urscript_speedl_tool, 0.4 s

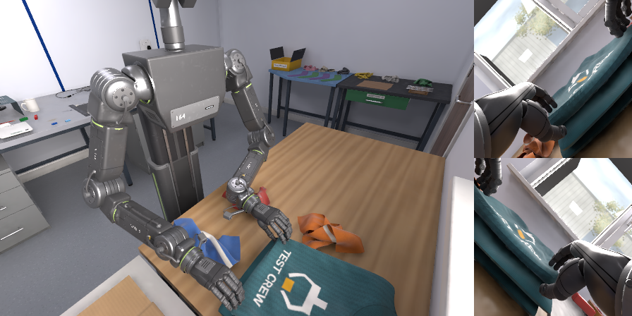R -24 569 272, 49 77 -41, 67 -64 -38, 35, tips 13 16 104, 17 62 105, 4 63 105, -11 63 102, -23 65 92. L 110 569 432, 50 76 -41, -49 64 59, 34, tips 13 -16 105, 18 -62 105, 3 -63 105, -10 -63 102, -23 -65 92. Base. Camera 1412, -1 54 84, 100 3 0

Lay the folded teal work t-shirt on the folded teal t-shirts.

speedl(in_tool([0.007, -0.053, -0.050, 0.06, 0.01, 0.01]), a=5) # right
rq_move(131) # right
set_thumb([0.000, 0.001, -0.001]) # right
set_index([0.000, 0.006, 0.000]) # right
set_middle([0.000, 0.008, 0.000]) # right
set_ring([0.000, 0.007, 0.000]) # right
set_little([0.000, 0.005, 0.000]) # right
speedl(in_tool([0.006, 0.051, -0.049, -0.06, 0.00, 0.01]), a=5) # left
rq_move(121) # left
set_thumb([-0.001, 0.000, 0.000]) # left
set_index([0.000, -0.005, 0.000]) # left
set_middle([0.000, -0.006, 0.000]) # left
set_ring([0.000, -0.006, 0.000]) # left
set_little([0.000, -0.006, 0.000]) # left
set_base([0.000, 0.000, 0.000])
